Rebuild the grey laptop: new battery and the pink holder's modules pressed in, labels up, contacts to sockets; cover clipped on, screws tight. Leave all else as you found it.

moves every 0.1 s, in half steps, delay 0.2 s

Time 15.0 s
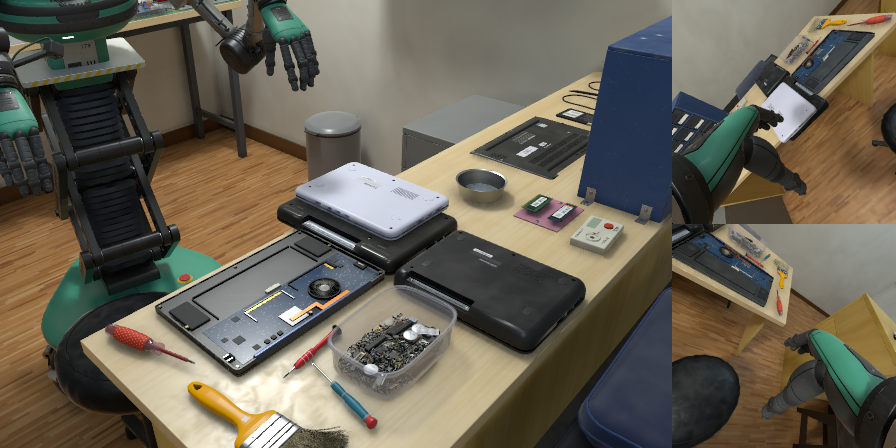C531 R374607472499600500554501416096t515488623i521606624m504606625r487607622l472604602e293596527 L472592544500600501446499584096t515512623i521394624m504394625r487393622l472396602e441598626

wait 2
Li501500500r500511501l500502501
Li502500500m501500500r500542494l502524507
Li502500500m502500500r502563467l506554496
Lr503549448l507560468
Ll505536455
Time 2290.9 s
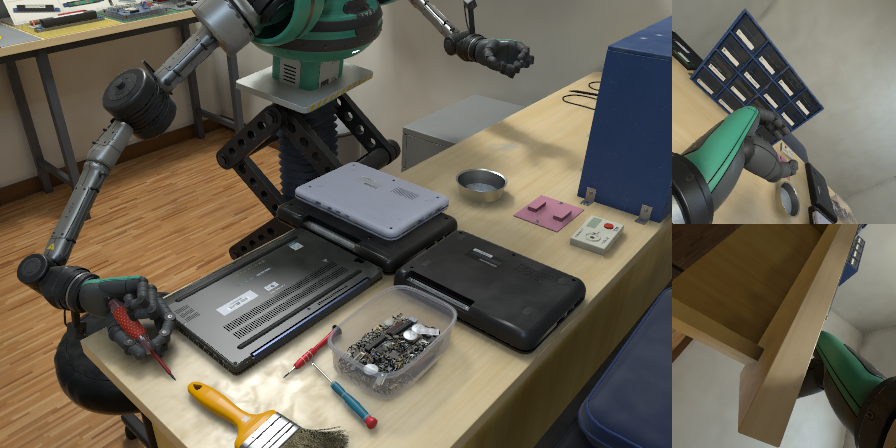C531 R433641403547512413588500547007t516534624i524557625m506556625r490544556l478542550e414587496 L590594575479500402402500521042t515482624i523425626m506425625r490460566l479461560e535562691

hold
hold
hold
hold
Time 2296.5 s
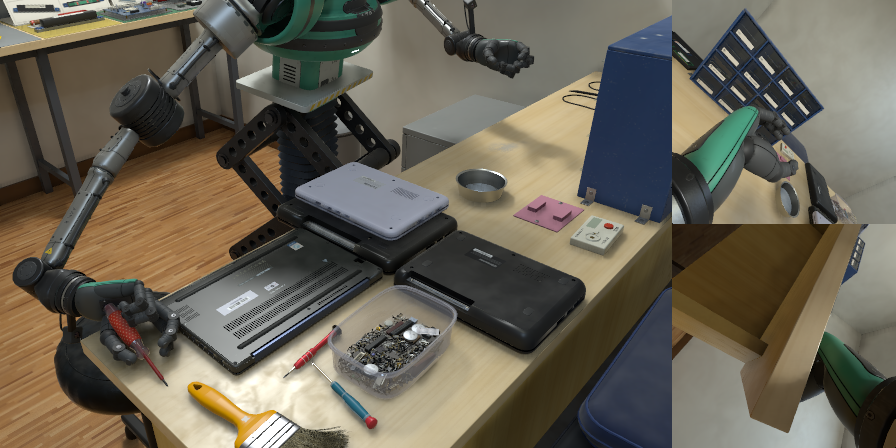C531 R432641402547511413588500548026t517529622i523570624m506570623r490541563l479539557e418589494 L590595575479500402402500521042t515482624i523425626m506425625r490460566l479461560e535562691

R502500501t499506499i500495499m500495500r500500497l500500498
Rt499505499i500496500m500496500r500500497l500500498
Rt498487503i501504502m500504502r500499506l500499503
Rt498485504i501506502r500499508
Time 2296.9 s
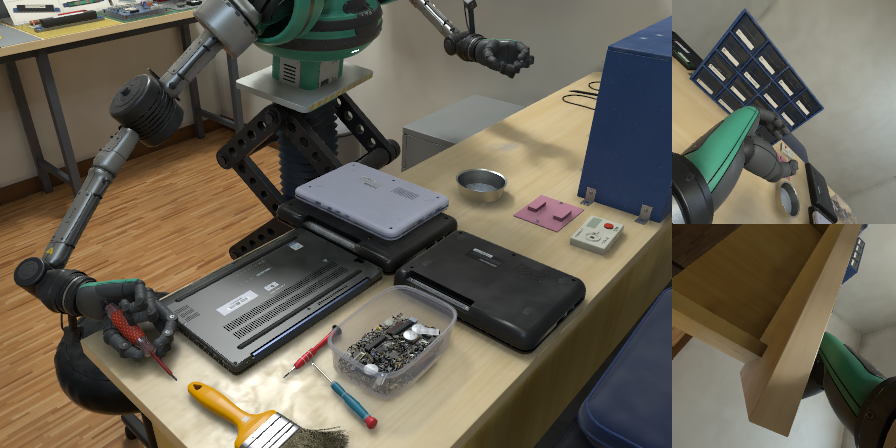C531 R432641402547511413588500548014t517536621i523564624m506564623r490541560l479539554e418589494 L590595575479500402402500521042t515482624i523425626m506425625r490460566l479461560e535562691

Rt498485503r501499508
Rt498492501i500501500l501500502
R498498499t499491500i500504500m500505500
R497500497t499487499i500509500m500510500
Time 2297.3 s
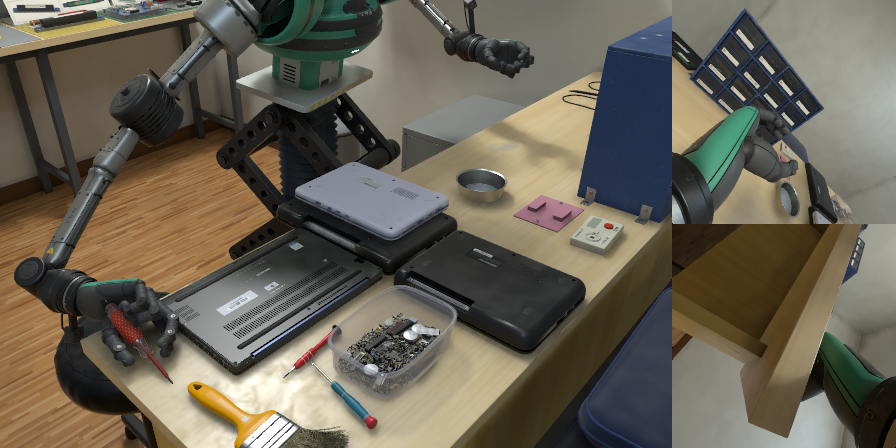C531 R432641402547511413588500548034t515520625i524570626m506569625r490541567l478538557e417589495 L590595575479500402402500521042t515482624i523425626m506425625r490460566l479461560e535562691

R497500497t500483498i500514500m500515500l500501501
R497500497t500480497i500516499m500516500
R498500496t500478497i500517500m500517500r500499499
R498500496t501478496i500517500m500517500
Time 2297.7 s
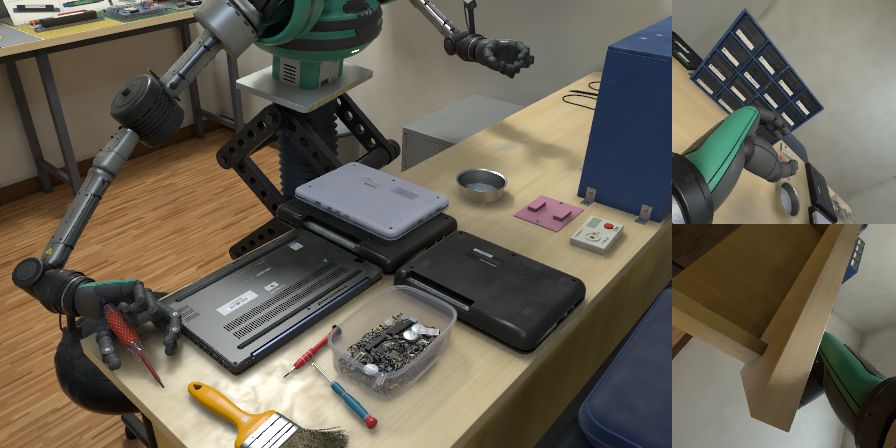C531 R431641402547511413588500548063t515504624i524581626m506582625r490540569l479539559e418589494 L590595575479500402402500521042t515482624i523425626m506425625r490460566l479461560e535562691

R497498497t502481494i500516499m500517500
R495498496t501488495r500500499
Rt500504502m500505500r500500499
R498500496t499510505r500501499
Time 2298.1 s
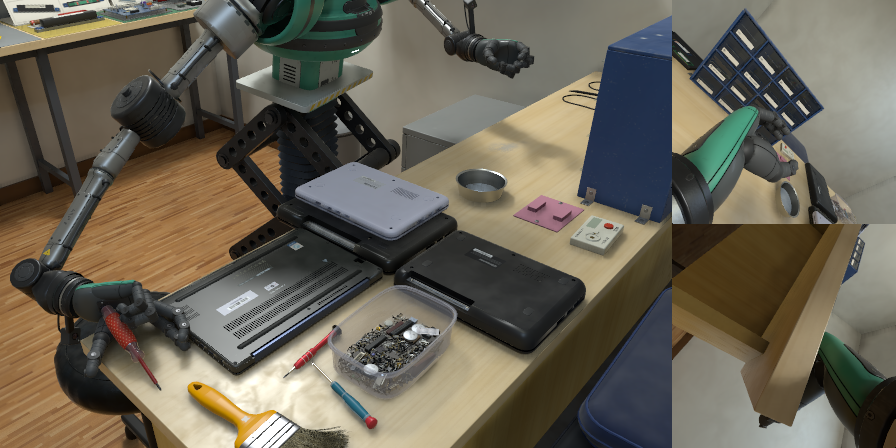C531 R431641401547511413588500548096t516477618i524604625m506604626r490540568l479539559e419589492 L590595575479500402402500521042t515482624i523425626m506425625r490460566l479461560e535562691

R497500497t500511505r500501499
R495498496t500507503
hold
R498500496t499501500
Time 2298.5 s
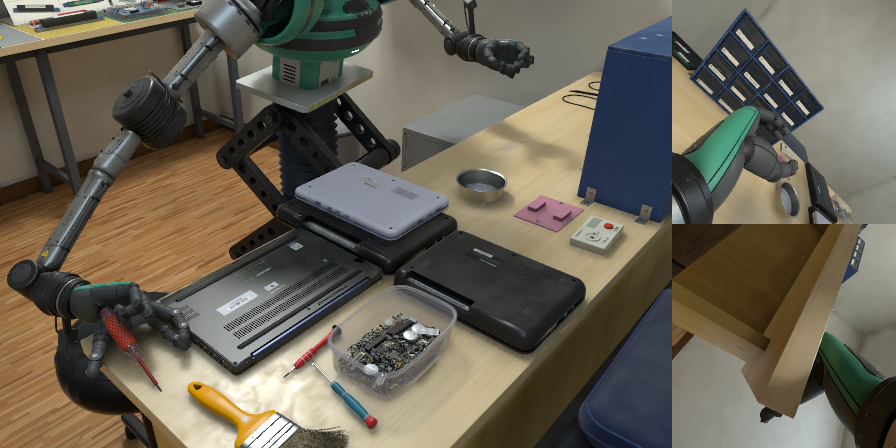C531 R430641400547511413588500548096t516486622i524606624m506606625r490540566l479539559e420589490 L590595575479500402402500521042t515482624i523425626m506425625r490460566l479461560e535562691

R498500496e509506495
Re506506499
hold
hold
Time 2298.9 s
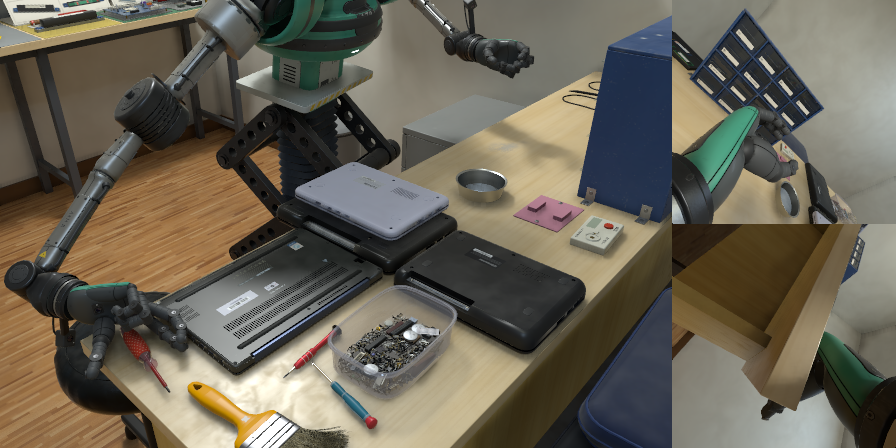C531 R430641400547511413588500548096t515487623i524606624m506606625r490541566l479539559e421589489 L590595575479500402402500521042t515482624i523425626m506425625r490460566l479461560e535562691

hold
hold
hold
hold
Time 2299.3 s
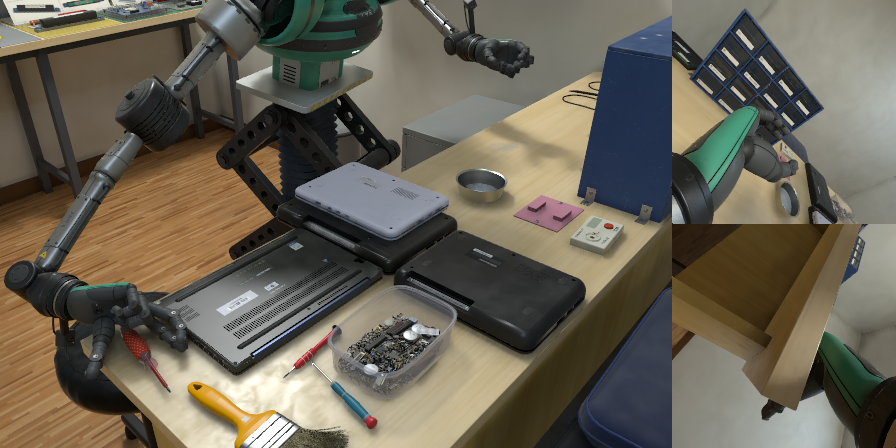C531 R430641400547511413588500548096t515488623i524606624m506606625r490541566l479539559e421589489 L590594575479500402402500521042t515482624i523425626m506425625r490460566l479461560e535562691

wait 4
R500494500
R500488500
R499480502
R499472502
R500464503
R502454501
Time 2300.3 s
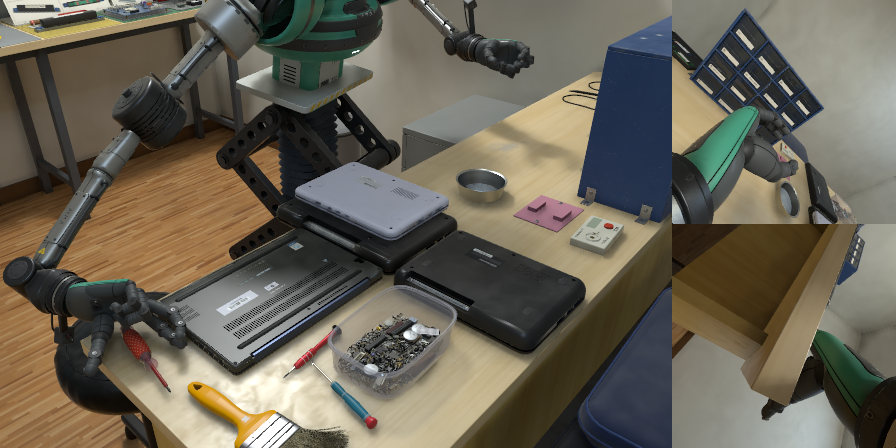C531 R430639400547511413588500548096t515488623i524606624m506606625r490541566l479539559e419589492 L590595575479500402402500521042t515482624i523425626m506425625r490460566l479461560e535562691

R500448503
R499444502
R499444502
R500448500
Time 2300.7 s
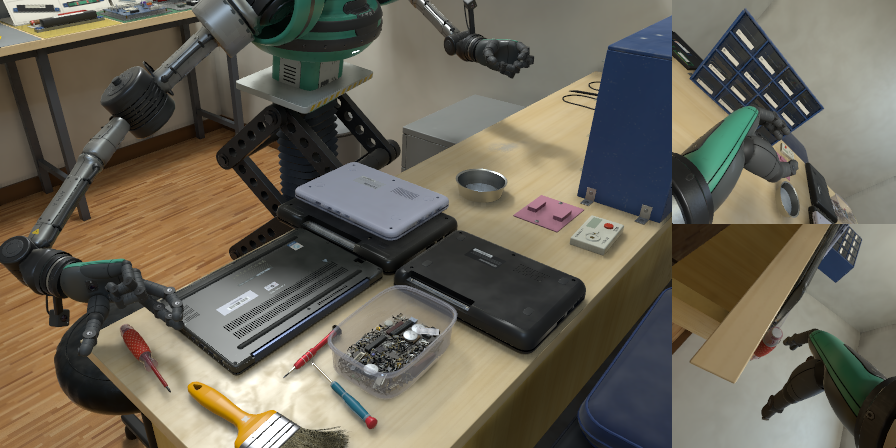C531 R430630400547512413588500548096t515488623i524606624m506606625r490541566l479539559e413586498 L590594575479500402402500521042t515482624i523425626m506425625r490460566l479461560e535562691

R502468501
hold
hold
hold
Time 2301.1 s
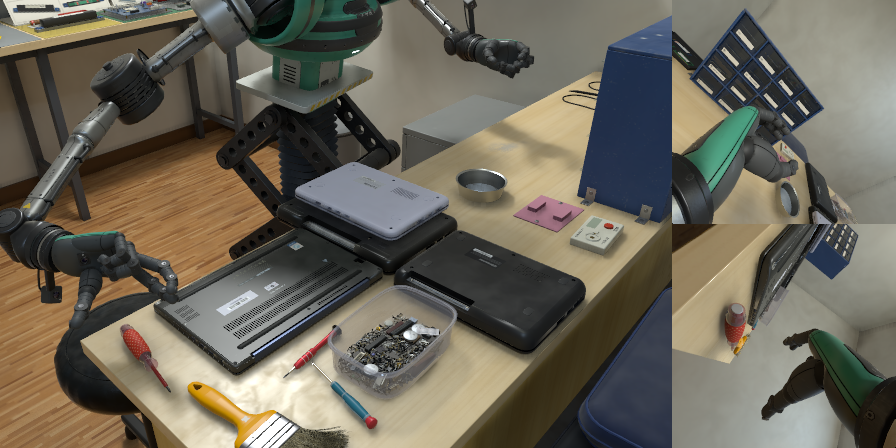C531 R430620400547512413588500548096t515488623i524606624m506606625r490541566l479539559e408582503 L590594575479500402402500521042t515482624i523425626m506425625r490460566l479461560e535562691

R499480502
R499458502
R499442502
R500436500
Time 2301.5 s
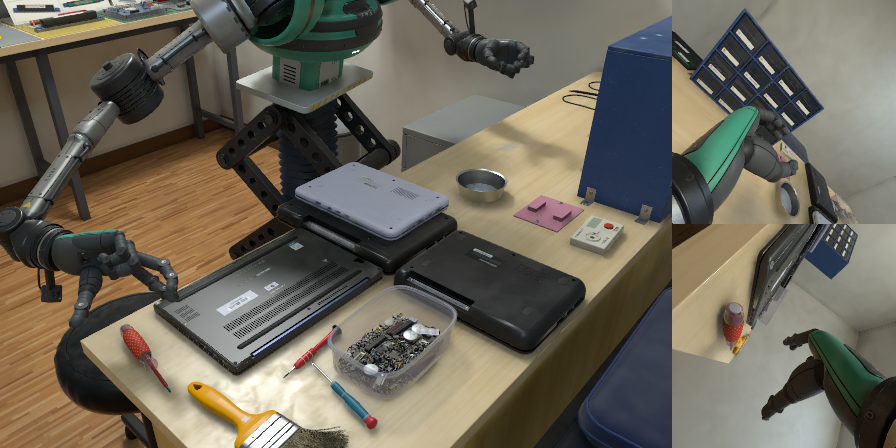C531 R430618400547511413588500548096t515488623i524606624m506606625r490541566l479539559e408582504 L590595575479500402402500521042t515482624i523425626m506425625r490460566l479461560e535562691

R500440500
R500450500
R500470503
hold
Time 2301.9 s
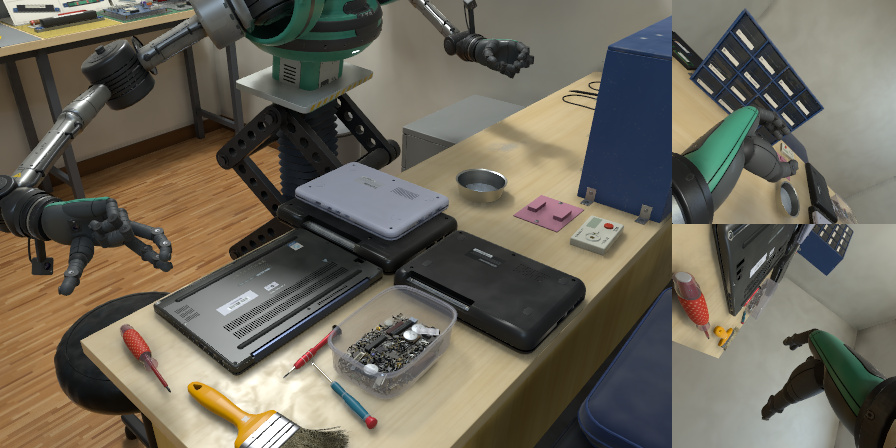C531 R430606400547512413588500547096t515488623i524606624m506606625r490541566l479539559e404576507 L590594575479500402402500521042t515482624i523425626m506425625r490460566l479461560e535562691

hold
R500500497
hold
hold
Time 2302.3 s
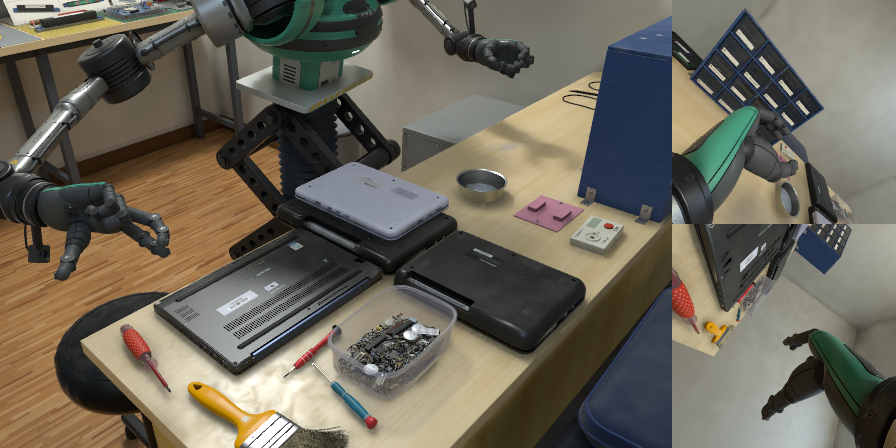C531 R430602400547511413588500547096t515488623i524606624m506606625r490541566l479539559e403575508 L590595575479500402402500521042t515482624i523425626m506425625r490460566l479461560e535562691

hold
hold
hold
hold
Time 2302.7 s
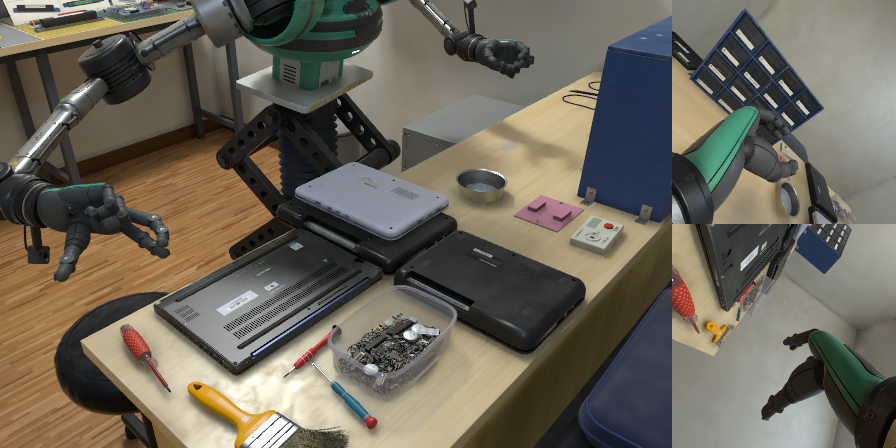C531 R430602400547511413588500548096t515488623i524606624m506606625r490541566l479539559e403575508 L590594575479500402402500521042t515482624i523425626m506425625r490460566l479461560e535562691

hold
hold
hold
hold
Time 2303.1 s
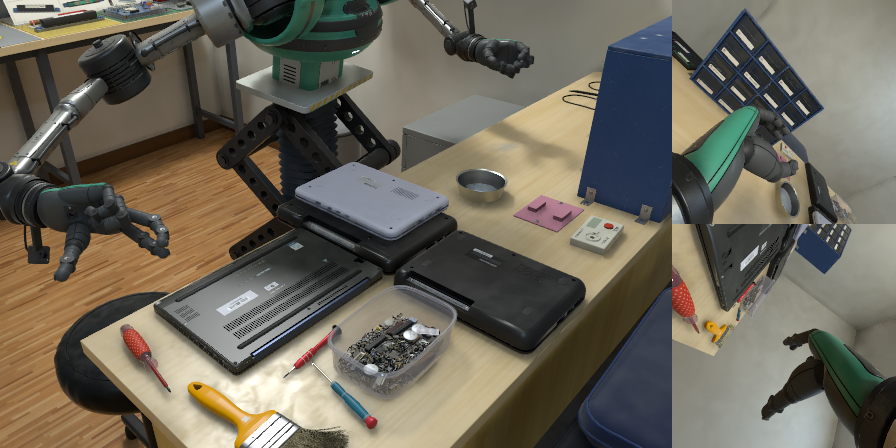C531 R430602400547511413588500548096t515488623i524606624m506606625r490541566l479539559e403575508 L590595575479500402402500521042t515482624i523425626m506425625r490460566l479461560e535562691

hold
hold
hold
hold
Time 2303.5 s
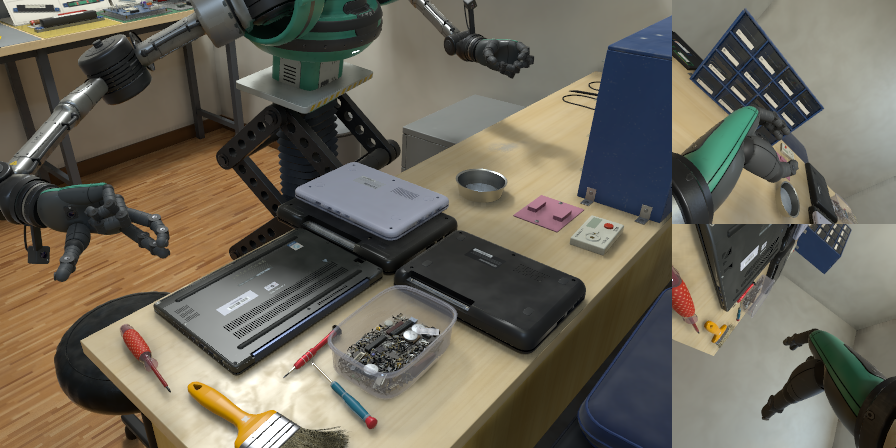C531 R430602400547511413588500548096t515488623i524606624m506606625r490541566l479539559e403575508 L590595575479500402402500521042t515482624i523425626m506425625r490460566l479461560e535562691

done
